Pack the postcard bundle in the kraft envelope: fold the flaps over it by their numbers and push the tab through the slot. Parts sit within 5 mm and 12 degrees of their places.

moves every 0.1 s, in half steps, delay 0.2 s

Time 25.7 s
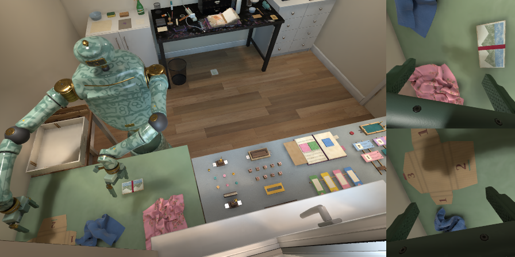C557 R291758284505598480479521596110e282691367 L396758325506595468511531595110e452688379

L494498536528470511500
L495496531523476509500
L496494527518482506500
L497494521514486504500
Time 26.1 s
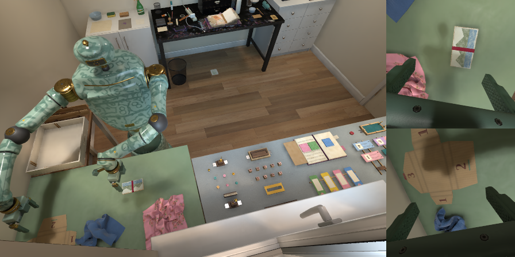C557 R291758284505598480479521596110e282691367 L395758333503600491484510598110e452688379

L496496514508490503500
L498496507504496502500
L500498503e501508502
hold
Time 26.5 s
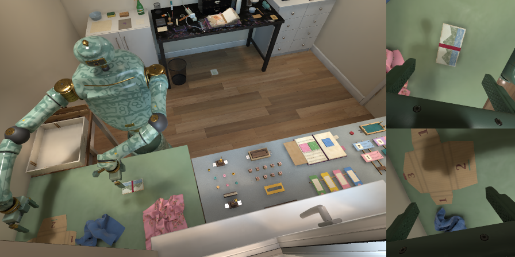C557 R291758284505598479479521596110e282691367 L394757337500600499475501597110e452688379

hold
hold
R500500503
R500510503e497518500 L501508502e502516499
R500524500501500502500e497544500 L501524502501500502500e505536496
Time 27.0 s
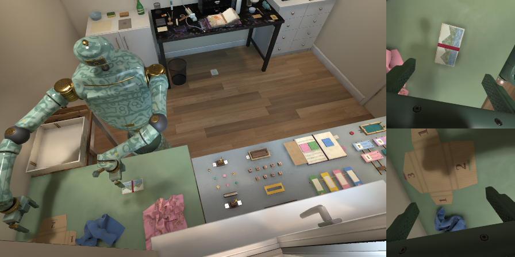C557 R291758284505598480479521596110e282691367 L394757337500600500475500597110e452689380

R500538500e496562498 L500540500e506552492
R502548499e494566500 L500548497e506556492
R500548500e494562500 L500546500e505554490
R501542502e493554498 L500542503e505548490
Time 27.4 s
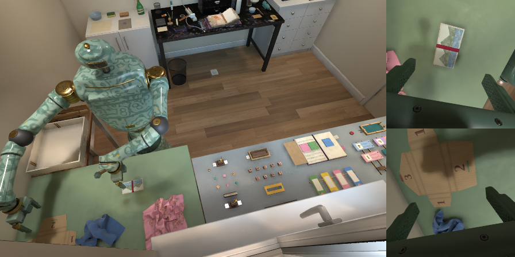C557 R291764284504598480479520596110e281703367 L394763337499600500475499597110e453699378

R500536500e492548499 L501536502e507542489
R500536500e492548499 L501536502e507540489
R498536501e492548499 L501534502502500499500e507540489
R501534502e492546499 L498534501e505540488
